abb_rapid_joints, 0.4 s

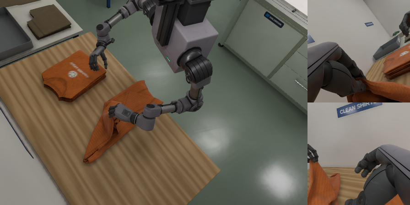R joints -29 56 112 141 -36 -55, 330 -243 177, 3 83 -56, 87 25 43, 55, tips 15 11 124, 24 81 126, 5 82 125, -14 82 122, -36 83 110. L joints -21 -1 132 60 -61 -57, 382 83 193, 41 -50 -77, -49 59 -64, 0, tips 13 -40 125, 21 -51 126, 5 -54 127, -11 -47 122, -28 -48 110. Torso joints 554. Base. Camera 648 695 1362, -36 -42 -84, -88 44 16
T_ROB_R: MoveAbsJ [-29.1,55.9,112.2,141.0,-36.3,-54.9], vmax, fine, tool0;
T_ROB_R: g_MoveTo 55.1;
T_ROB_R: Set_thumb [15.2,11.5,124.5];
T_ROB_R: Set_index [23.6,81.5,125.6];
T_ROB_R: Set_middle [5.0,81.8,125.1];
T_ROB_R: Set_ring [-13.9,81.8,121.6];
T_ROB_R: Set_little [-35.5,82.7,109.8];
T_ROB_L: MoveAbsJ [-21.1,-1.0,131.9,59.6,-60.7,-56.6], vmax, fine, tool0;
T_ROB_L: g_MoveTo 0.0;
T_ROB_L: Set_thumb [12.6,-39.5,125.3];
T_ROB_L: Set_index [20.8,-51.3,125.8];
T_ROB_L: Set_middle [5.0,-54.2,127.2];
T_ROB_L: Set_ring [-10.8,-47.3,121.8];
T_ROB_L: Set_little [-28.3,-48.4,109.7];
Set_torso [553.8];
Set_base [0.0,0.0,0.0];

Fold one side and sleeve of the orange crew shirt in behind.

T_ROB_R: MoveAbsJ [-29.1,55.9,112.2,141.1,-36.3,-55.0], vmax, fine, tool0;
T_ROB_R: g_MoveTo 54.9;
T_ROB_R: Set_thumb [15.2,11.0,124.7];
T_ROB_R: Set_index [23.4,81.4,125.6];
T_ROB_R: Set_middle [5.0,82.4,125.3];
T_ROB_R: Set_ring [-14.3,81.8,121.6];
T_ROB_R: Set_little [-35.6,82.6,109.8];
T_ROB_L: MoveAbsJ [-21.0,-1.5,131.9,59.4,-60.9,-56.8], vmax, fine, tool0;
T_ROB_L: Set_thumb [18.6,-72.9,109.8];
T_ROB_L: Set_index [18.8,-32.2,116.9];
T_ROB_L: Set_middle [5.0,-42.3,121.0];
T_ROB_L: Set_ring [-11.2,-47.2,121.8];
T_ROB_L: Set_little [-28.8,-49.2,109.6];
Set_base [0.2,0.0,0.0];
